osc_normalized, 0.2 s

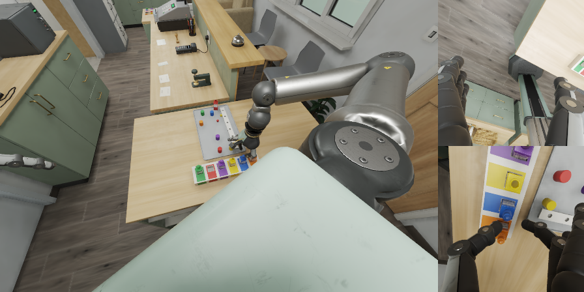R 311 -354 991, 6 2 -100, 100 -8 5, 27, tips 0 -22 143, 23 92 138, 0 23 146, -23 86 141. L 491 268 1254, 0 0 -100, 0 -100 0, 126, tips 0 76 145, 23 -74 147, 0 -74 147, -23 -74 147. Base. Head -38 57. Camera 109 -44 1579, 43 -33 -84, -62 -79 0

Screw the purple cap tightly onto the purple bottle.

[0.175, 0.002, 0.046, -0.005, -0.014, 0.452, 0.43, 0.000, 0.000, 0.000, 0.000, 0.022, -0.017, 0.000, 0.000, 0.000, 0.000, 0.032, -0.025, -0.002, 0.001, 0.001, 0.000, 0.000, 0.000, -1.00, 0.000, 0.000, 0.000, 0.000, 0.000, 0.000, 0.000, 0.000, 0.000, 0.000, 0.000, 0.000, 0.000, 0.000, 0.000, 0.000, 0.000]
